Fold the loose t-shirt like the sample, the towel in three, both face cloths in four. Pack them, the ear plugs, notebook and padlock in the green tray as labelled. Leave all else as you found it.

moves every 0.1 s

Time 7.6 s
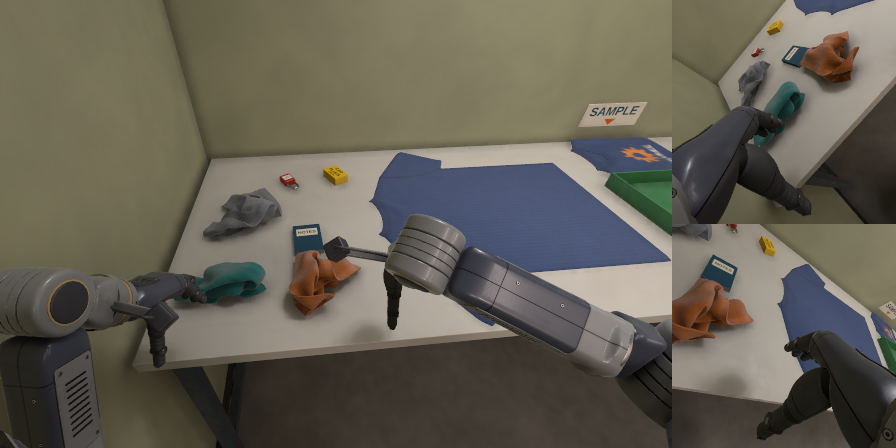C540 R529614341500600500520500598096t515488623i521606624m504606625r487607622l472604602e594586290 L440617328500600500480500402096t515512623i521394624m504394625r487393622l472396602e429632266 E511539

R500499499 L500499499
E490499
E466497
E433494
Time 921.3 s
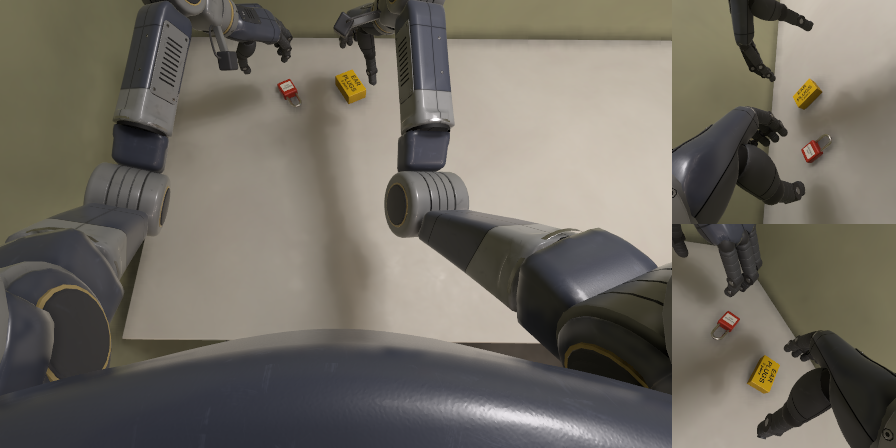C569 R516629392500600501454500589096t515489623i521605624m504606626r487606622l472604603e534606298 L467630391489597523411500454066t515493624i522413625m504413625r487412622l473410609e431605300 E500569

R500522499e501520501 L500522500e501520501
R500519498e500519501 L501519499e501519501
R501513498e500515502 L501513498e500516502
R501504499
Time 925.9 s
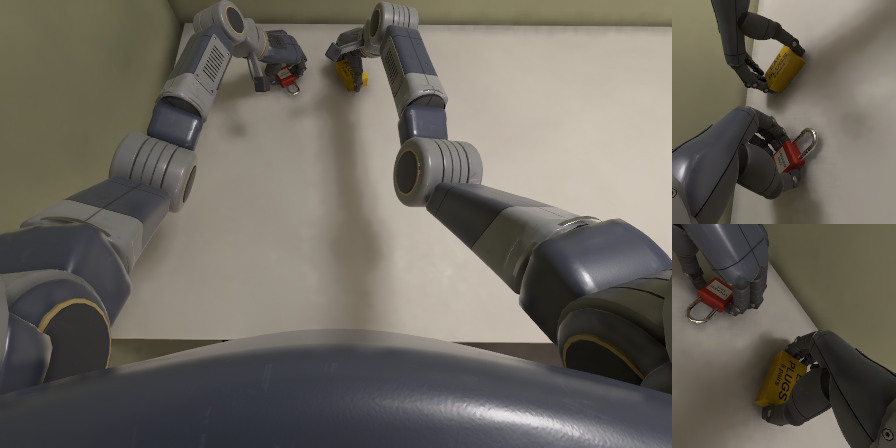C569 R512653406499600503457497590070t516506625i521590626m504591626r487591622l473590609e537598305 L474654405487596526411500455033t516478624i521429625m504430625r487431622l473431609e441600307 E500569

Rr501496500 Lt500483496r501503499
hold
Rt500516499i500491500m500496499
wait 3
R501492498 L501492498
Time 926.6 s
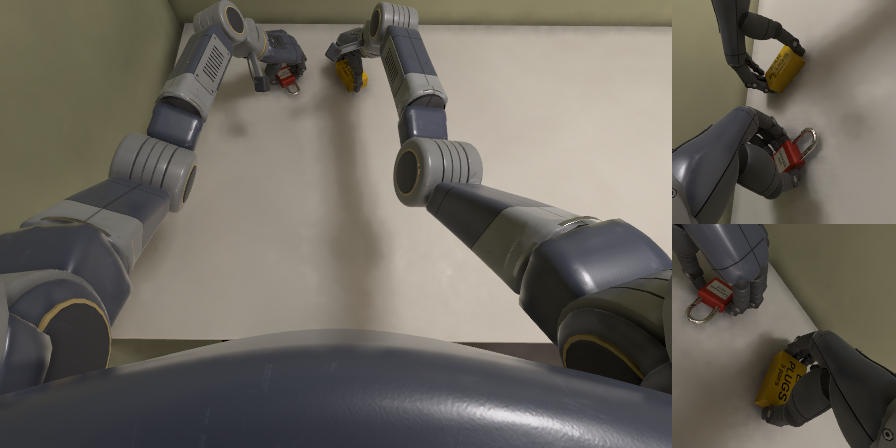C569 R512653406499600503457497590070t516506625i521590626m504590625r487590621l473589609e537598305 L474654405487596526411500455033t516478624i521430625m504430625r488432622l472433609e441600307 E500569

R501484497 L501485497
R501477494 L500477494
R501472490500502500500 L500472491500501500500
R503470486500504500500 L500469486500503500500
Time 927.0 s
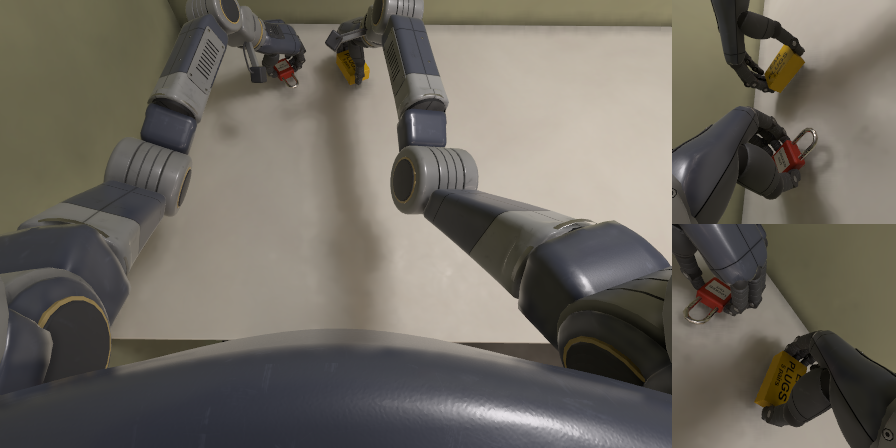C569 R513644404499600503458496591070t516506625i521590626m504590625r487590621l473589609e536600303 L474645403487596526410500456033t516478624i521430625m504430625r488432622l472433609e439601306 E500569

R505471482500504500500 L500470482500504500500
R507472479500504500500 L500473479500504500500
R508475477500504500500 L500476477500504500500
R510481476499505500500 L500481476499505500500
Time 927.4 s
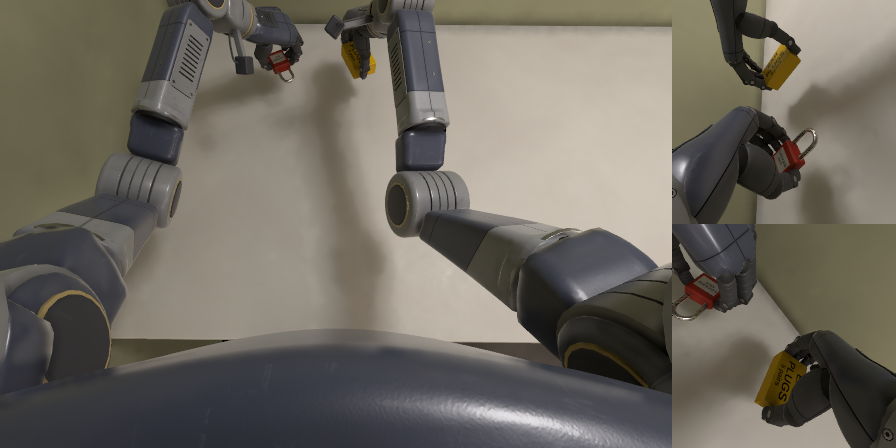C569 R515632396499600504464496593070t516506625i521590626m504590625r487590621l473589609e534606297 L474633395489595528408500461033t516478624i521430625m504430625r488432622l472433609e435604302 E500569

R510486476499505500500 L501485476499505500500e491505493
R510491476499505500500 L500489477500506500500
R510493476499506500500e497510485 L500491477500507500500
R511494475500507500500 L501492477499507500500
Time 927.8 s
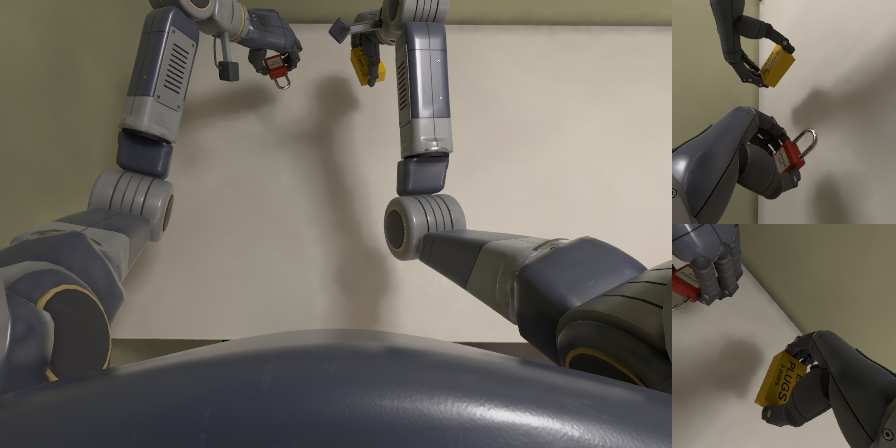C569 R519627385499600504472496596070t516506625i521590626m504590625r487590621l473589609e534612290 L474628385491595529405500470033t516478624i521430625m504430625r488432622l472433609e432607298 E500569

R513494475500507500500 L502493477499507500500
R514495474499506500500 L502494476500507500500
R514495473499506500500 L502495476500507501500
R514496472500506500500 L502495476500508500500
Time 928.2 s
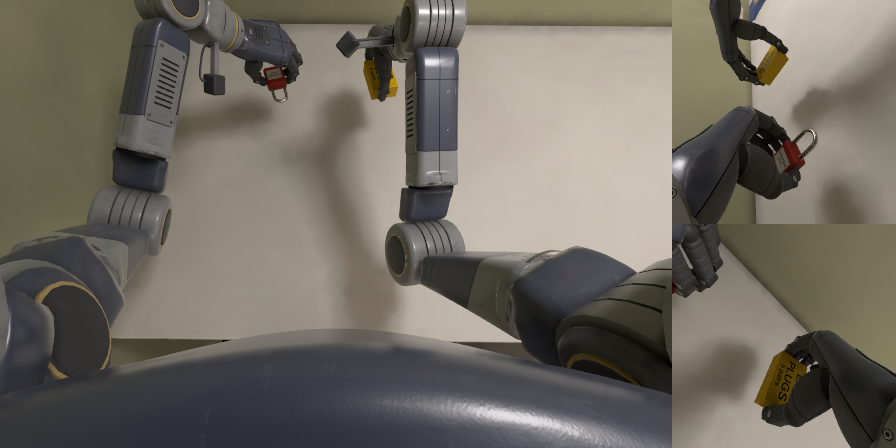C569 R525625374499600504482496598070t516506625i521590626m504590625r487590621l473589609e535617282 L474626375494595529402500480033t516478624i521430625m504430625r488432622l472433609e430610293 E500569

R516496472500507500500 L502495475499508500500
R517497471499507500500 L503496474499507500500
R517497470499506500500 L503496475500507500500
R518498470499506500500 L503497474500507500500t499483496m501505499r500502499
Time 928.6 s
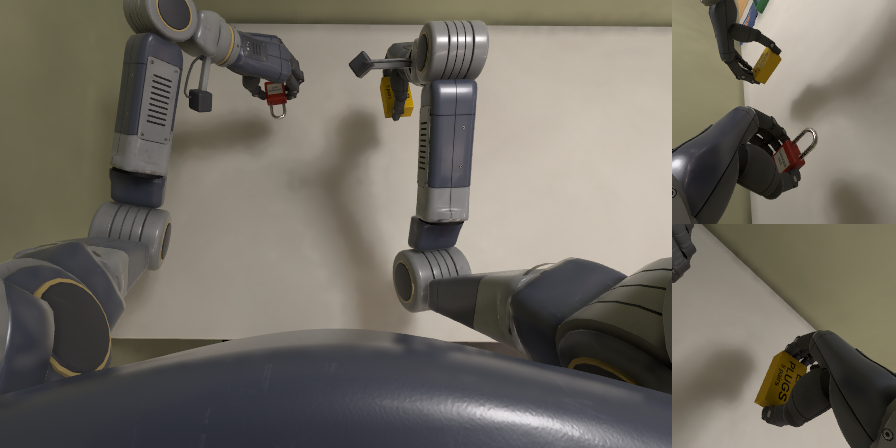C569 R532624362499600504492496600070t516506625i521590626m504590625r487590621l473589609e538622274 L475624364498596529400500492033t516478624i521430625m504430625r488432622l472433609e429614289 E500569

R518498470499506500500 L503498474500507500500
R515499475500505500500 L502499479499506500500
R511500482500504500500 L502499485499504500500
R506500490 L502499492
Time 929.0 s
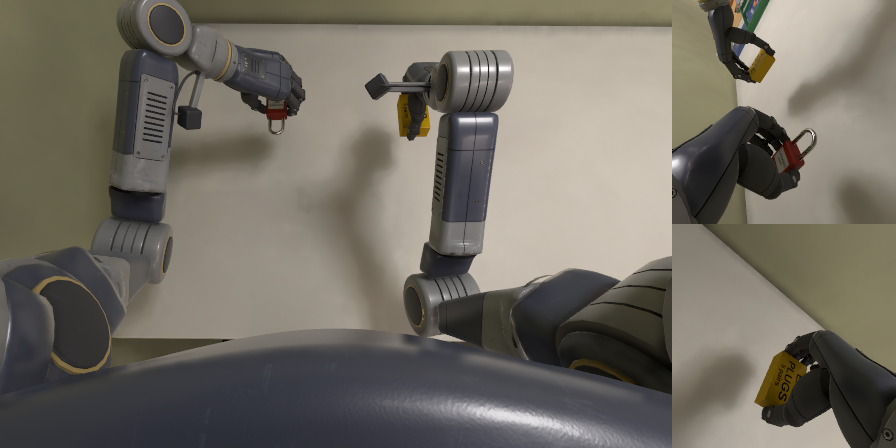C569 R538623351499600504500496600070t516506625i521590626m504590625r487590621l473589609e542625266 L476624355500596529400500500033t515478624i521430625m504430626r488432621l472433609e430616285 E500569

L501499497
hold
hold
Lr500501500
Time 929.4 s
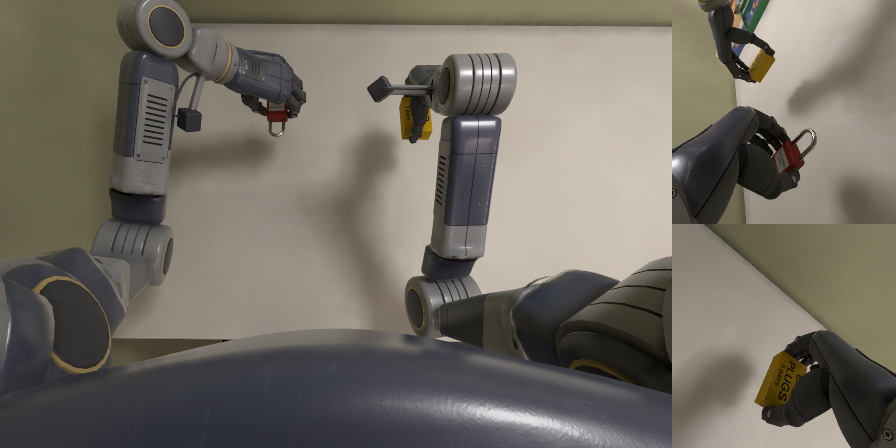C569 R539624350500600504501496600070t516506625i521590626m504590625r487590621l473589609e542625266 L476624355500596529400500500033t515478624i521430625m504430626r488432621l472433609e430616284 E500569

B500498500
B499495500
B498492500
R502499499500500500500 B498489500
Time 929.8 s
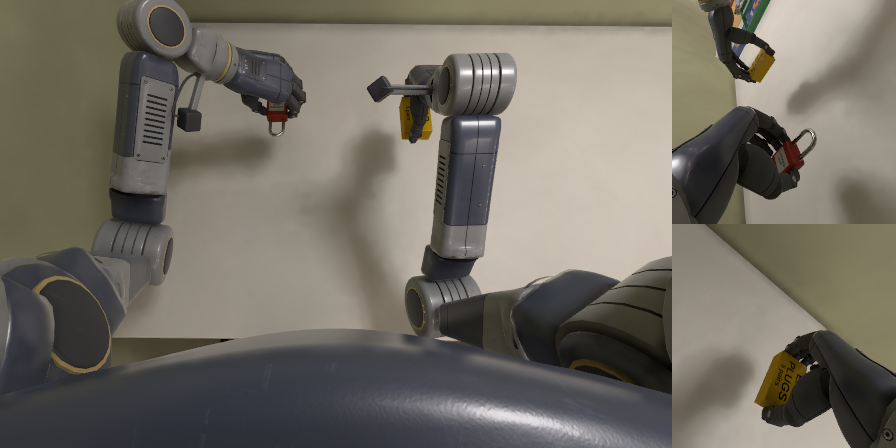C569 R539624350500600504501496600070t516506625i521590626m504590625r487590621l473589609e542625266 L477624355500596529400500500033t515478624i521430625m504430626r488431621l472433609e429616284 E500569

Rt499516499m501497500r500496500 B497485500
L501499499 B496482500
B496479500
B495475500
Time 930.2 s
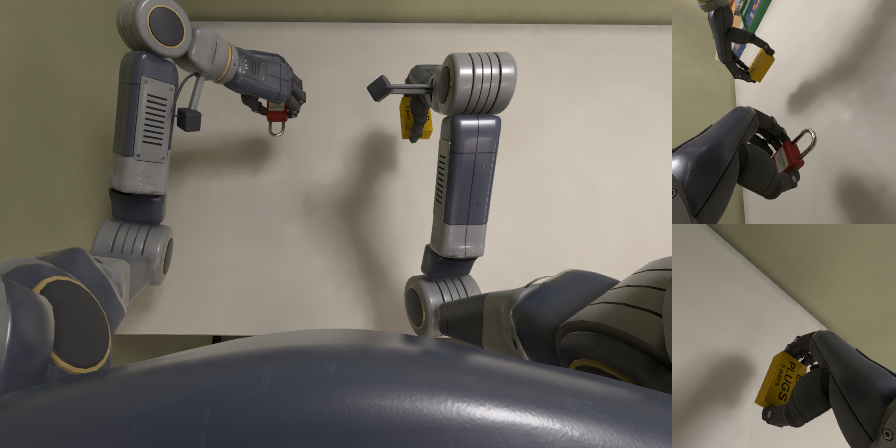C569 R539623351500600504501496600070t515506625i521590626m504591625r487590621l473589609e541625266 L476624355500596529400500500033t515478624i521430625m504430626r488431621l472433609e429616285 E500569

R501500499 B494472500
Lt501483496m500506498 B494469500
B493466500
B493463500
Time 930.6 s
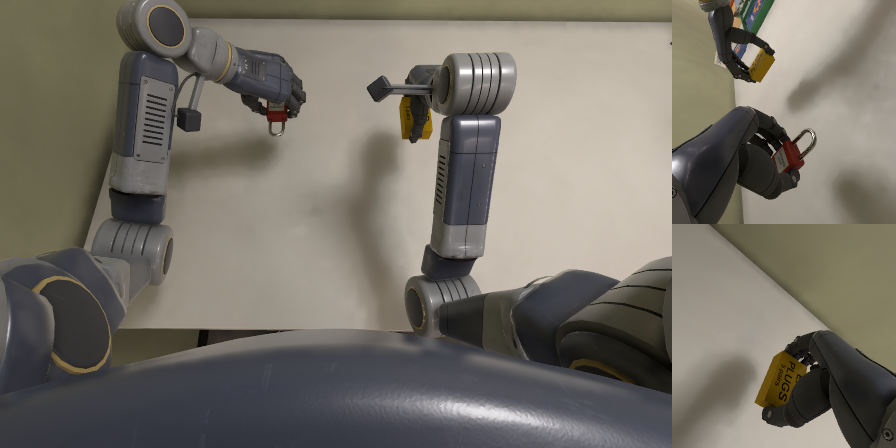C569 R539624350500600504501496600070t515506625i521590626m504591625r487590621l473589609e541625266 L476624355500596529400500500033t515478624i521430625m504430626r488431621l472433609e428616285 E500569

B492461500
B492458500
B491455500
B490452500
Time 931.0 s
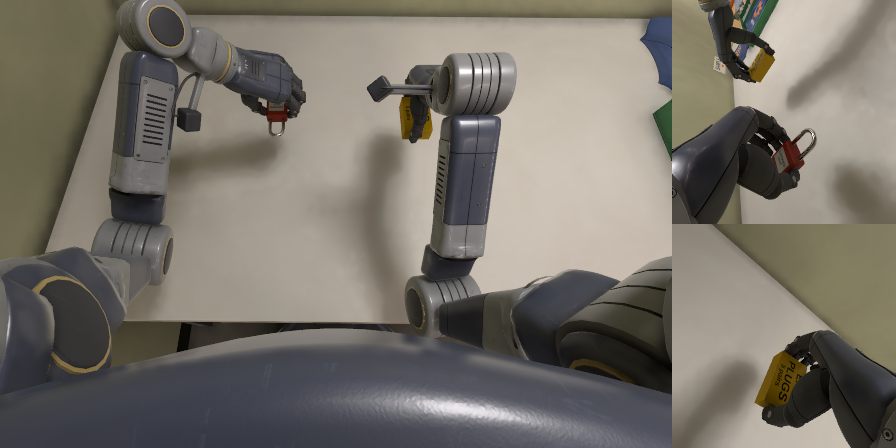C569 R539624350500600504501496600070t515506625i521590626m504591625r487590621l473589609e540625267 L476624355500596529400500500033t515478624i521430625m504430626r488431621l472433609e427616285 E500569

B490450500
B490447500
Lt502483497 B489445500
B488443500
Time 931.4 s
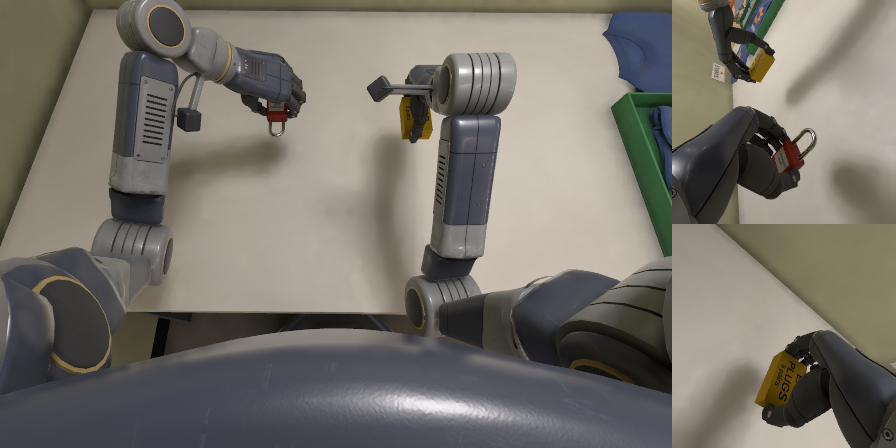C569 R539624350500600503501497600070t515506625i521590626m504591625r487590621l473589609e539625267 L476624355500596529400500500033t515478624i521430625m504430626r488432621l472433609e427616285 E500569

B488441500
B488439500
B487437500
B487435500
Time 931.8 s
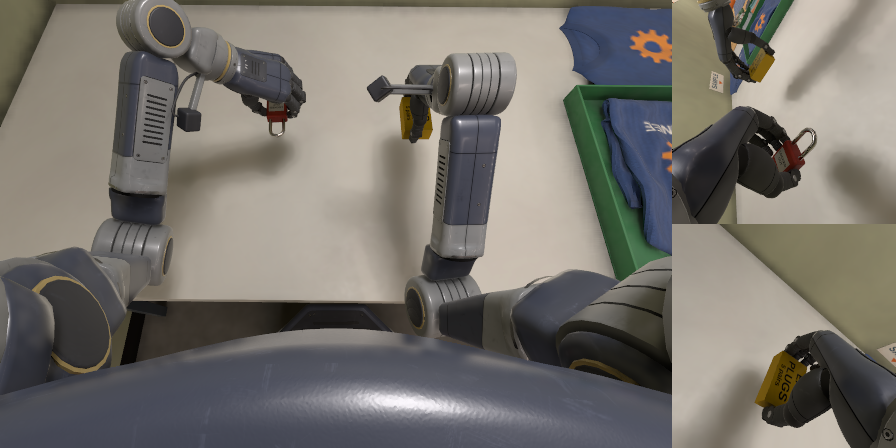C569 R539624351500600504501496600070t515506625i521590626m504591625r487590621l473589609e539625267 L476624355500596529400500500033t516478624i521430625m504430626r488432621l472433609e426616285 E500569

B487433500
B487432500
B486431501
B486430501
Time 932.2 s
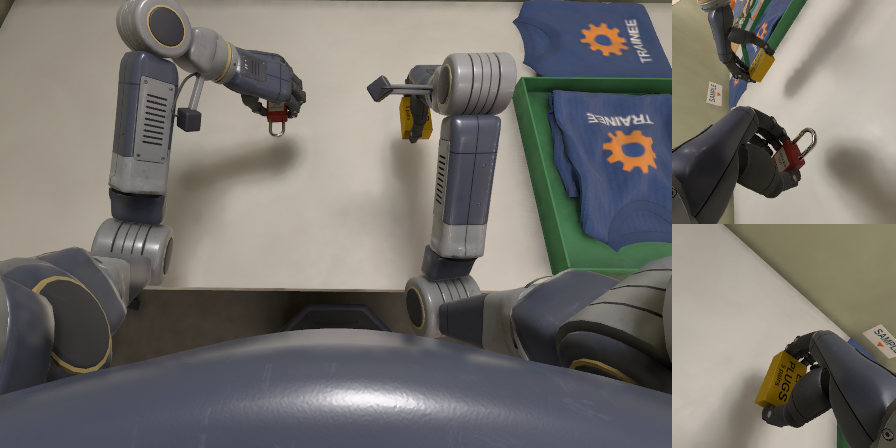C569 R539624351500600504501497600070t515506625i521590626m504591625r487590621l473589609e539625267 L476624355500596529400500500033t516478624i521430625m504430626r488432621l472433609e426616285 E500569

B486429500
B485428500
B485428500
B485427500
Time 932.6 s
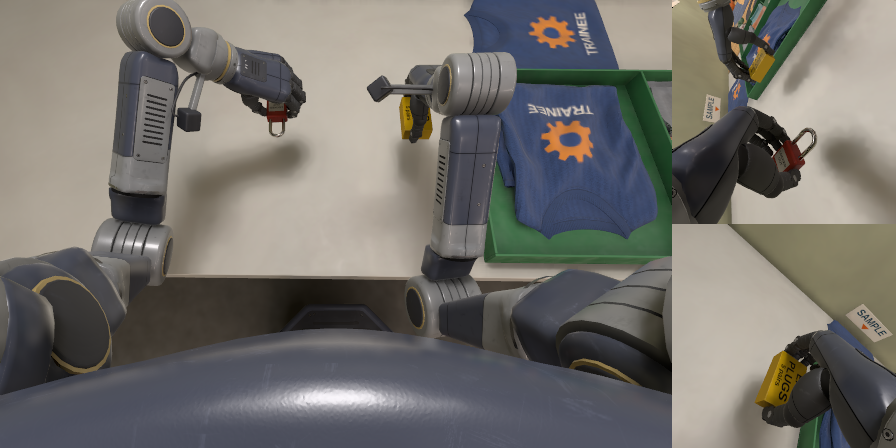C569 R539624351500600504501496600070t515506625i521590626m504591625r487590621l473589609e538625267 L476623355500596529400500500033t516478624i521430625m504430626r488432621l472433609e425616285 E500569

B486426500
B486426500
B485426500
B485426500
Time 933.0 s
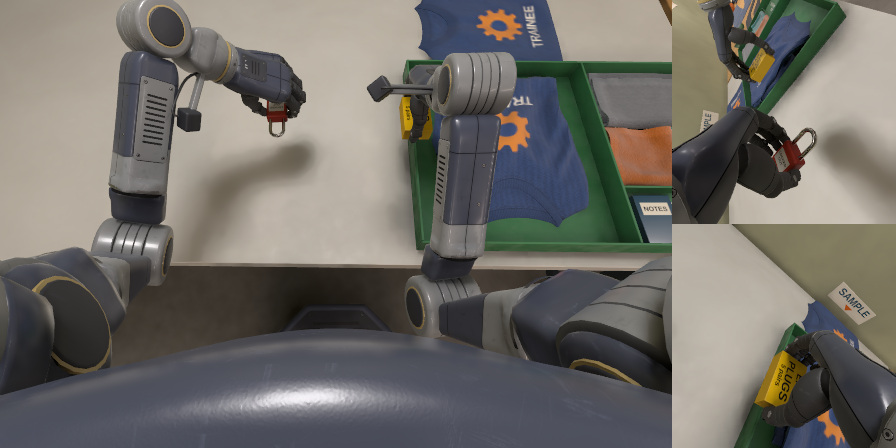C569 R539624350500600503501497600070t515506625i521590626m504591625r487590621l473589609e538625267 L476624355500596529400500500033t516478624i521430625m504430626r488432621l472433609e425616285 E500569

B485427500
B485427500
B485427500
Rt501516499m499497500 B486428500
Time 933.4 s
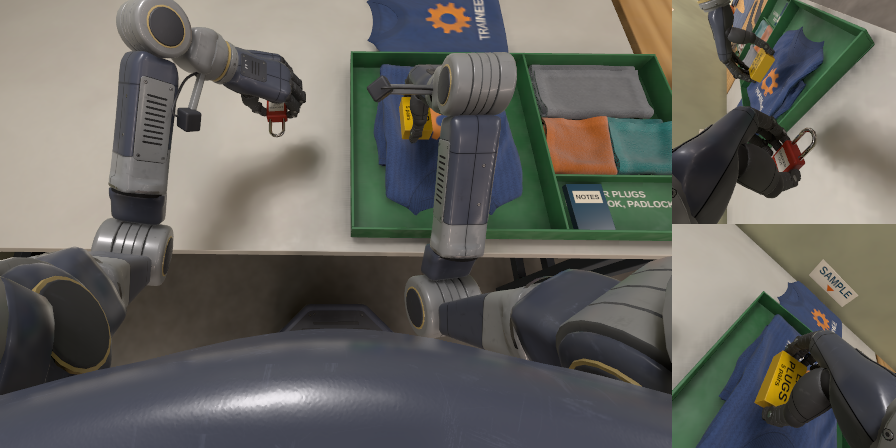C569 R539624351500600504501496600070t515506625i521590626m504591625r487590621l473589609e538625267 L476624355500596529400500500033t516478624i521430625m504430626r488432621l472433609e426616285 E500569

B486429500
B486430500
B486431500
B486432500
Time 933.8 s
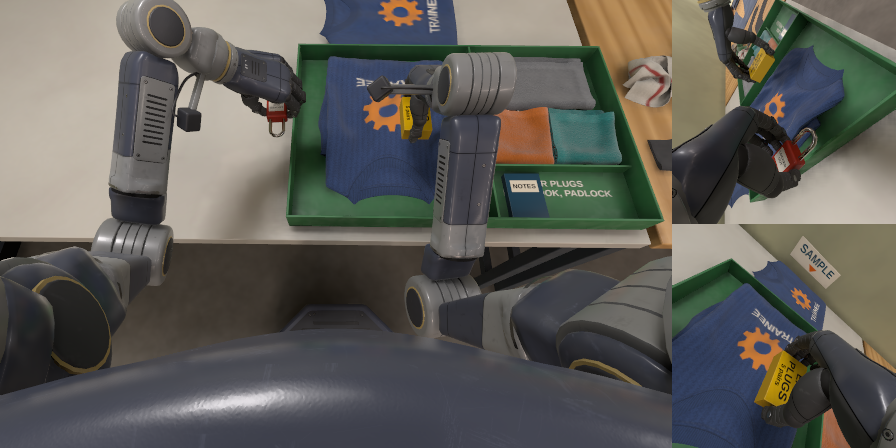C569 R539624351500600504501496600070t516506625i521590626m503591625r487590621l473589609e538625267 L476624355500596529400500500033t516478624i521430625m504430626r488432621l472433609e426616285 E500569

B487434500
B487435500
B487437501
Rt499516499 B488439501
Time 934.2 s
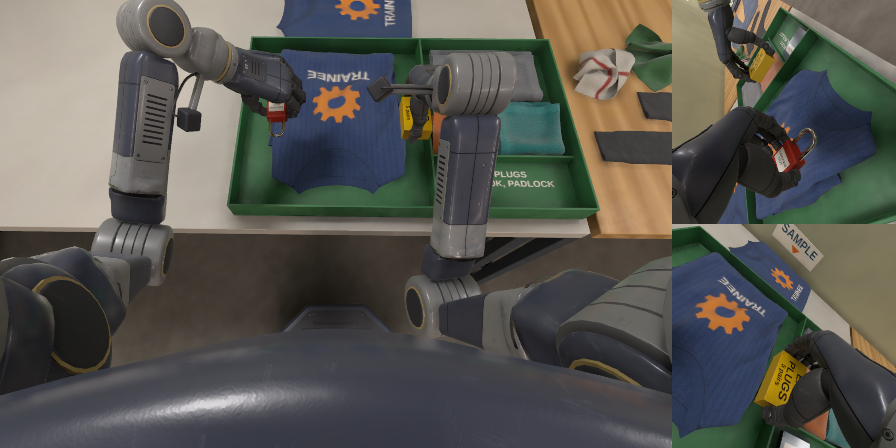C569 R539624351500600504501496600070t516506625i521590626m503591625r487590621l473589609e539625267 L476624355500596529400500500033t516478624i521430625m504430626r488432621l472433609e426616285 E500569

B489441500
Lt500483496i500511498 B489442500
B488445500
B489447500
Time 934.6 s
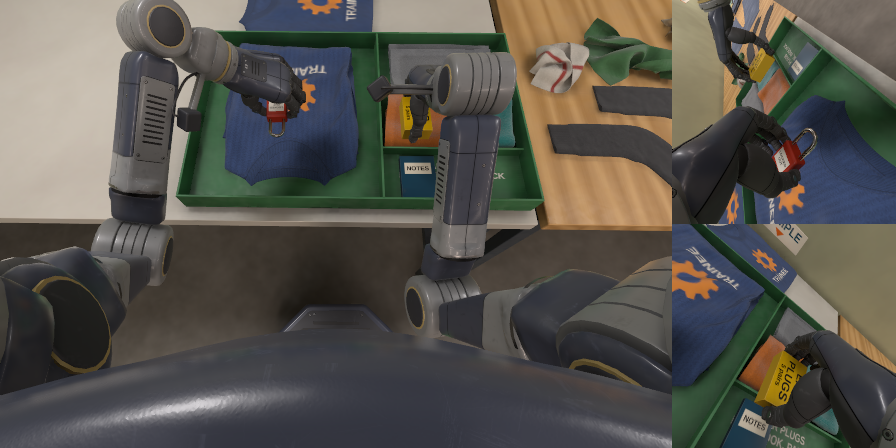C569 R539624351500600503501497600070t516506624i521590626m503591625r487590621l473589609e539625267 L476624355500596529400500500033t515478624i521430625m504430626r488432621l472433609e426616285 E500569

B490450500
B490452500
B491455500
B492457500
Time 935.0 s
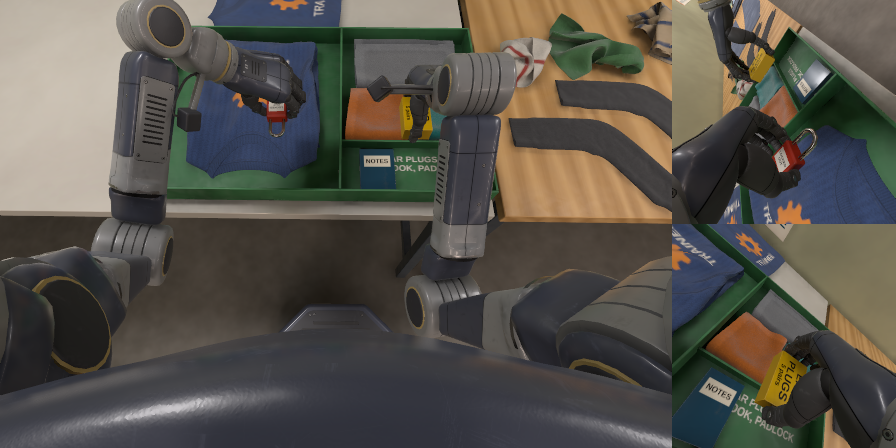C569 R539624351500600504501496600070t516506624i521590626m503591625r487590621l473589609e540625267 L476623355500596529400500500033t515478624i521430625m504430626r488432621l472433609e427616285 E500569

B492460500
B492463500
B493466500
Rt498516499 B494469500
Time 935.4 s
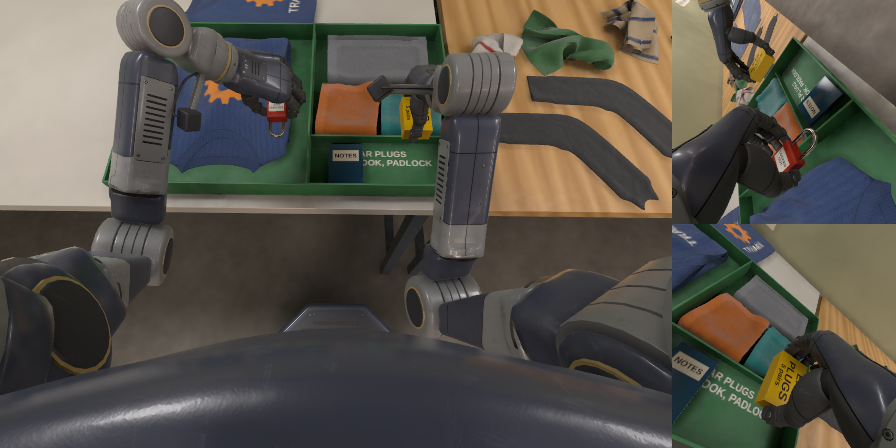C569 R539624351500600504501496600070t516506624i521590626m503591625r487590621l473589609e540625267 L476623355500596529400500500033t515478624i521430625m504430626r488432621l472433609e428616285 E500569

Li499511497r500500501 B495472500
B495476500
B496479500
Lr500502500 B496482500
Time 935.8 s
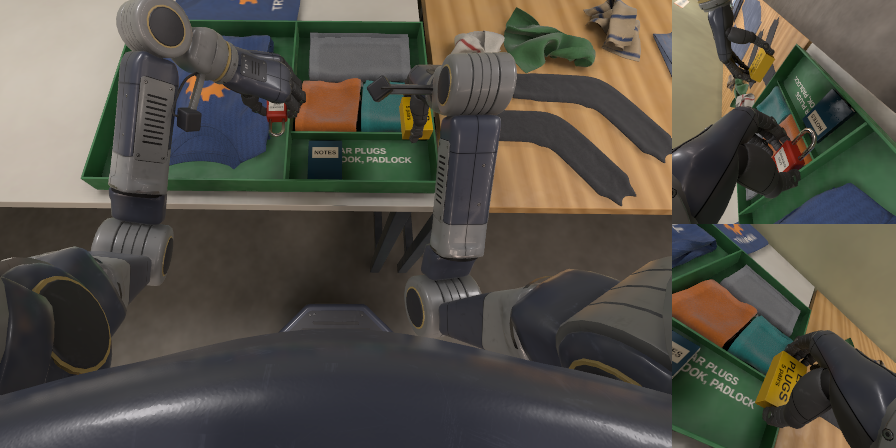C569 R539624351500600504501496600070t515506624i521590626m503591625r487590621l473589609e541625266 L476624355500596529400500500033t515478624i521430625m504430626r488431622l472433609e428616285 E500569

B497485500
B498488500
B498491500
B499495500
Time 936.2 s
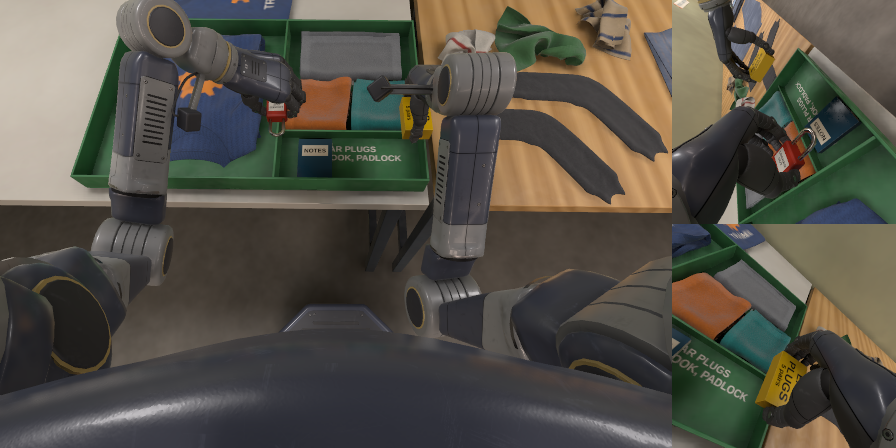C569 R539624351500600504501496600070t515506624i521590626m503591625r487590621l473589609e542625266 L476624355500596529400500500033t515478624i521430625m504430626r487432622l472433609e429616284 E500569

hold
hold
hold
Rt500516500
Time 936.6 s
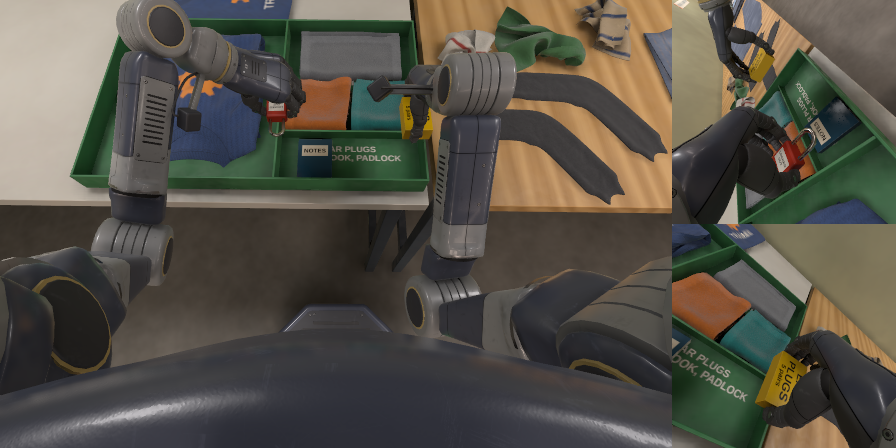C569 R539624351500600504501496600070t515506624i521590626m503591625r487590621l473589609e543625266 L476624355500596529400500500033t515478624i521430625m504430626r487432622l472433609e430616284 E500569

hold
hold
hold
R500500499
R498502497
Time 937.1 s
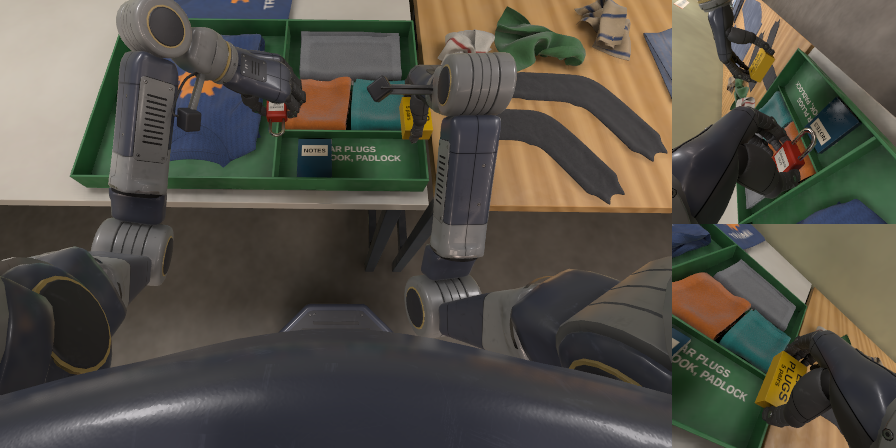C569 R539624351500600504501496600070t515505625i521590626m503591625r487590621l473589609e542625266 L476624355500596529400500500033t515478624i521430625m504430626r487432622l472433609e430616284 E500569

R496506496 Lr501503499
R494509494
R493513493500501500500
R493514494 Lr500501500
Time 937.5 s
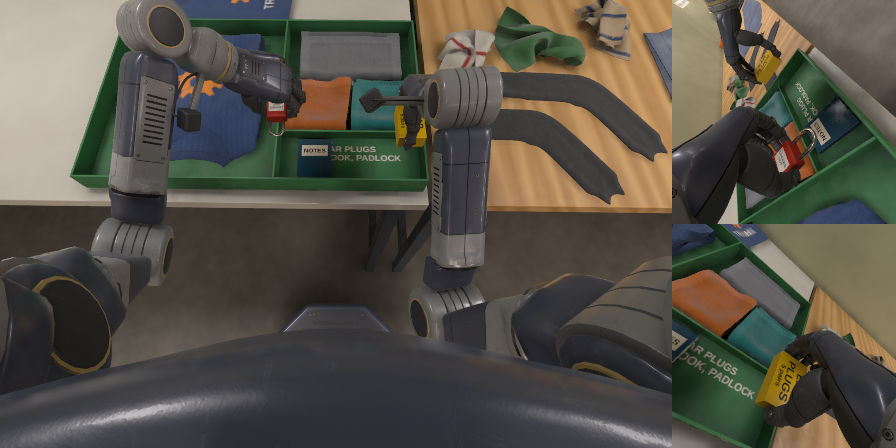C569 R536628349500600504501496600070t515506625i521590626m503591625r487590621l473589609e544627262 L476624355500596529400500500033t515478624i521430625m504430626r488432622l472433609e430616284 E500569

R494515495
R495515495
R496515496500501500500
R498516497t501516499
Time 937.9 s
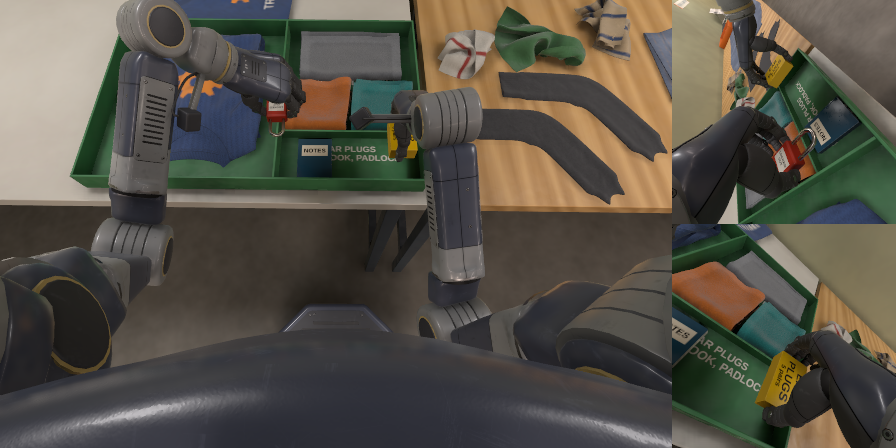C569 R534635347500600503502497600070t515505625i521590626m503591625r487590621l473589609e547628256 L476624355500596529400500500033t515478624i521430625m504430626r488432622l472433609e430616285 E500569

R499517498
R499517499
R499516499
R500512499
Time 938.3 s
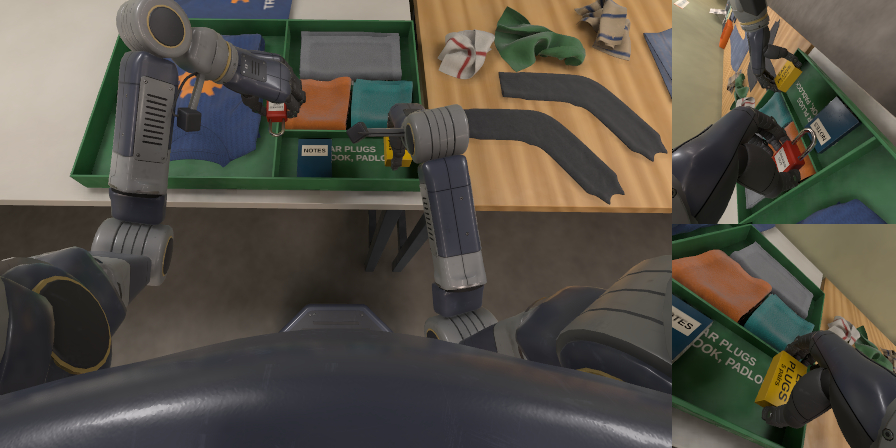C569 R533642347500600503503497600070t516506625i521590626m503591625r487590621l473589609e550629252 L476624355500596529400500500033t515478624i521430625m504430626r488432622l472433609e430616285 E500569

R501509498
hold
R500501499
hold
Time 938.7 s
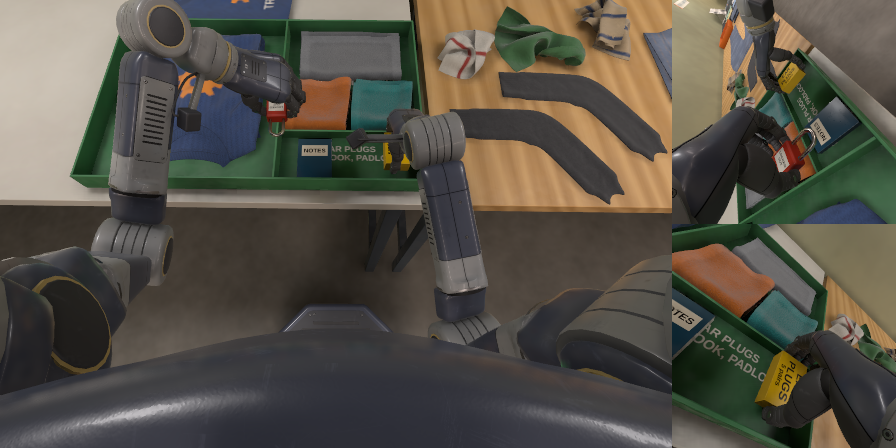C569 R533645347500600503502497600070t516506625i521590626m503591625r487590621l473589609e551629251 L476624355500596529400500500033t515478624i521430625m504430626r488432622l472433609e430616285 E500569

hold
hold
R500501499
R500503499
R500504499
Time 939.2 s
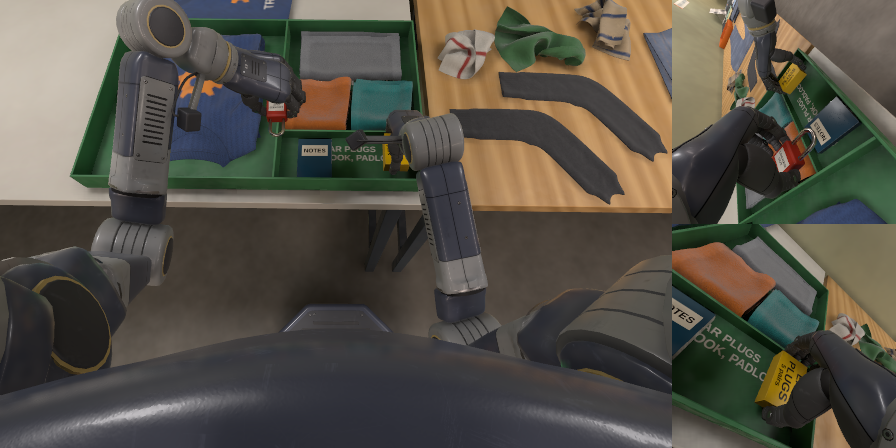C569 R533646347500600503502497600070t516506625i521590626m503591625r487590621l473589609e551629251 L476624355500596529400500500033t515478624i521430625m504430626r488432622l472433609e430616285 E500569

R501505499
R501505499
R500504499
R500504499
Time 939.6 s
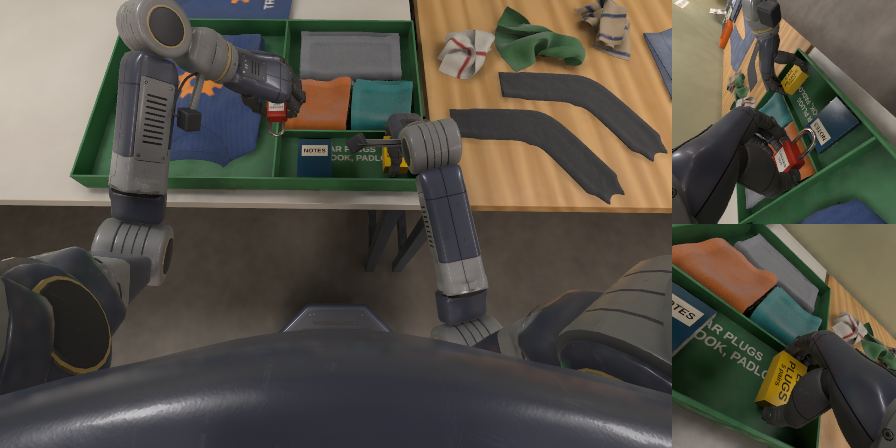C569 R533648347500600503503497600070t516506625i521590626m503591625r487590621l473589609e552629250 L476624355500596529400500500033t515478624i521430625m504430626r488432622l472433609e430616285 E500569

R500504499
R500504499
R500504500
R501505500
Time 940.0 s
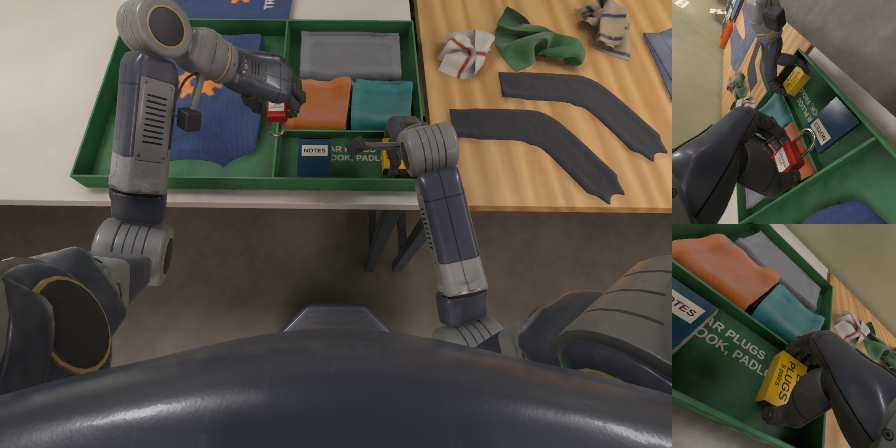C569 R533650347500600503502497600070t516506625i521590626m503591625r487590621l473589609e552629249 L476624355500596529400500500033t515478624i521430625m504430626r488432622l472433609e430616285 E500569

R501505499
R501504498
R500504499
hold
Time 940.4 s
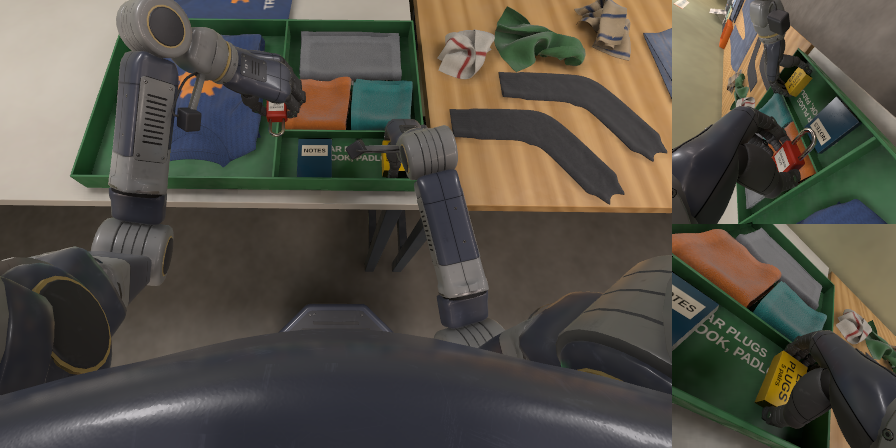C569 R533652347500600504503496600070t516505624i521590626m503590625r487590621l473589609e553629248 L476623355500596529400500500033t515478624i521430625m504430626r488432622l472433609e430616285 E500569

R500499499
hold
hold
Rt499516499m501497500
hold
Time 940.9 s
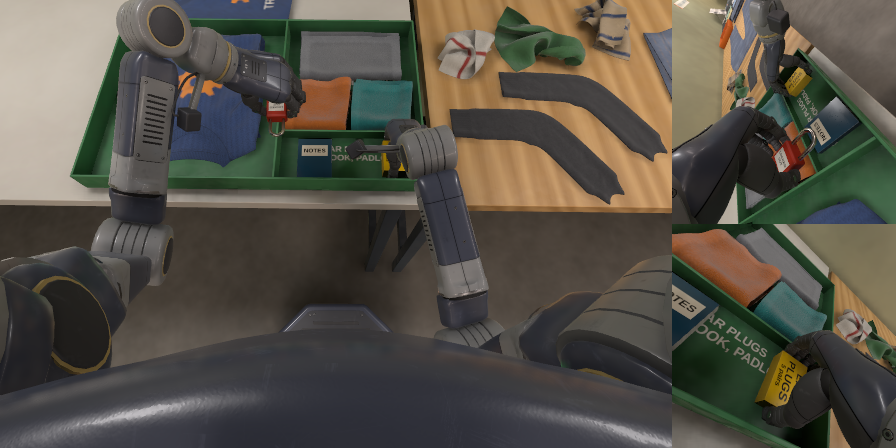C569 R533652347500600503503497600070t516505624i521590626m504590625r487590621l473589609e553629248 L476624355500596529400500500033t515478624i521430625m504430626r488432622l472433609e430616285 E500569

hold
Rt499516500i500492500
Rt500507500i500496500m500499500r500498500
Rt500499500i500501500m500501500r500501500
R500500499t500499500i500502500m500502500r500502500l500502500
Rt500498500i500503500m500503500r500503500l500503499 Lt502483496m499506498r500502500
Rt500497500i500504500m500505500r500504500l500504499
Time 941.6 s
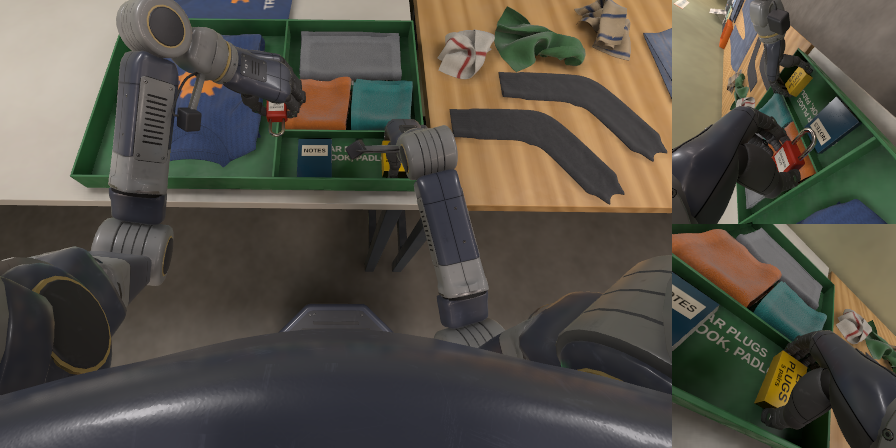C569 R533652347500600503503497600074t516503624i521592626m504591625r487592621l473591608e553629248 L476624355500596529400500500033t516478624i521430625m504430626r488432622l472433609e430616285 E500569

Rt500495500i500504500m500506500r500504500l500506497
Ri500502500m500507500
Rm500507500l499504498
Rm500507499r501500500l499503499 Lt500482495m501505498r500502499
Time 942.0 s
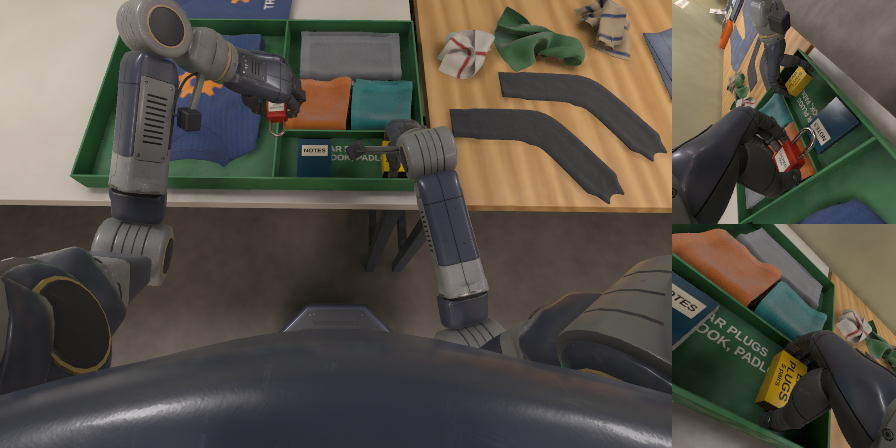C569 R533652347500600503503497600082t515498624i521595626m504593626r487596621l473594607e553629248 L476624355500596529400500500033t517478624i521430625m503430625r488433622l472433609e430616285 E500569

Rm500508499
Rt500501500
Rm500508499
hold
Lt499482496r500501500
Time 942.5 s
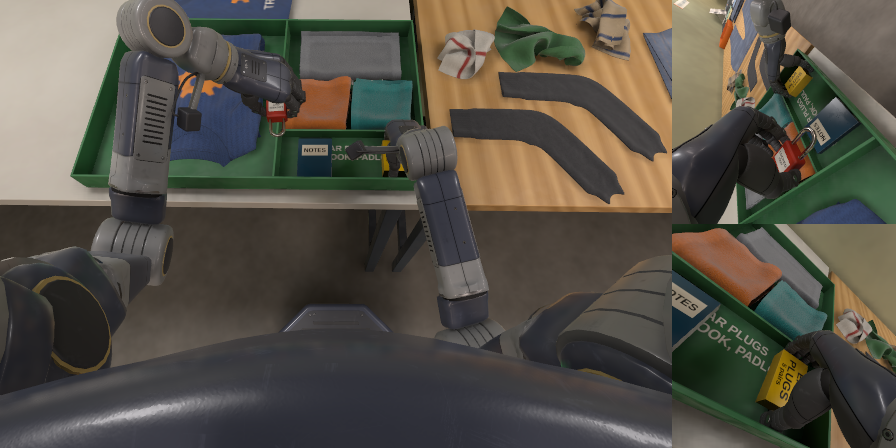C569 R533652347500600503503497600082t516499624i521595626m504595625r488596621l472597606e553629248 L476624355500596529400500500033t516478624i521430625m504430625r488433622l472433609e430616285 E500569

Rm500507499
R500497501
R500494501m500507499
R500490501
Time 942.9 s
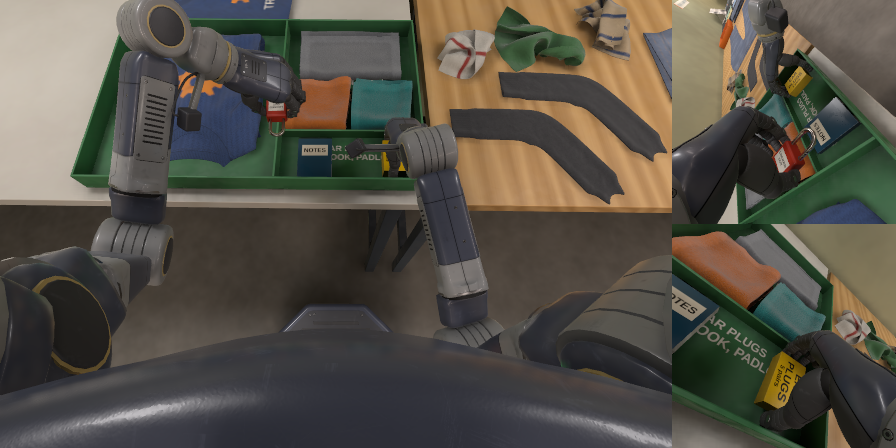C569 R533651347500600504503496600084t516499624i521595626m504600625r488596621l472597606e553629249 L476624355500596529400500500033t516478624i521430625m504430625r487433622l472433609e430616285 E500569

R501487500
R501485499m501501500
R500485499m500495501
R500485500m500494501
